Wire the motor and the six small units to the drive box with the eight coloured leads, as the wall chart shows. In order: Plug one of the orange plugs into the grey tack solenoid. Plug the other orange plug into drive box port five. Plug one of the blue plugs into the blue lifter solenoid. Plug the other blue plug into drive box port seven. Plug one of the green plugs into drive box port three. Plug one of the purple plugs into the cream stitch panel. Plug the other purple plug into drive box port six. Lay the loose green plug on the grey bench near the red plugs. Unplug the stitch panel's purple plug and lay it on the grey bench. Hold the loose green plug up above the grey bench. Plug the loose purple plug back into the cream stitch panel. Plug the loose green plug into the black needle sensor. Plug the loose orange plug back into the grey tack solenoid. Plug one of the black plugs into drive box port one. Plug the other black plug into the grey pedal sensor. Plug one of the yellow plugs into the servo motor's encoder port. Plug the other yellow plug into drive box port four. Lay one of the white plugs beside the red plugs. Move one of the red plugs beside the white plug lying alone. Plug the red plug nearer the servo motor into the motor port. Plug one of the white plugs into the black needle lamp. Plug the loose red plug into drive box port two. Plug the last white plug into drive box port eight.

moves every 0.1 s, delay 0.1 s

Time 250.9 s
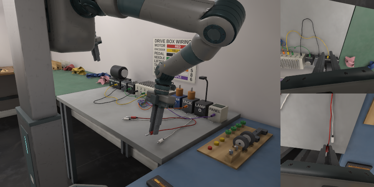C516 R516604449483598486568501427013e553491393 L420550634511597520413500549022e329473628

R523523474500487499500 L541526436500467499500
R512525486 L541526436500467499500
R505521495 L541526436500467499500
R501514498 L540526436500467499500
R499509499500499500510 L539526434499467499500e601546492
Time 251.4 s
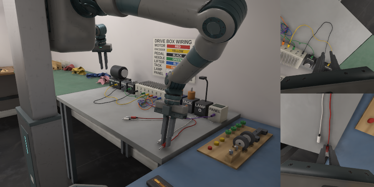C516 R526612439487598483580500440013e551490389 L438561609502597523400500505022e366488639

R499504499500499500506 L539526434499467499500e603531486
L538526434500467500500e603519481
L538526434500467500500e600509476
R499499500 L538526434500467500500e594505470
R499490500 L537526434500467499500e582512464
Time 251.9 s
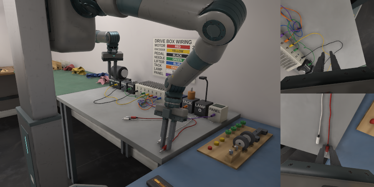C516 R526614439487598482581500441019e551491390 L454572582491597521409501459022e408501634

R499478500500501500503 L536526434500467499500e569524458
R499461502 L535526434499467499500e562523455
R500448504 L535526434499467499500e556523453
R501438508500502500500 L535526433499468499500e549526451
R503433511500503500500 L536526433499468499500
